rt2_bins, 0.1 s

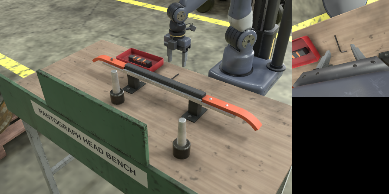R 340 -162 93, -1 0 -100, 0 100 0, 66. Base. Camera 1292 498 744, -60 -54 -59, -64 76 -5

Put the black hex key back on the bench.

0 127 128 130 128 128 128 93 128 128 128
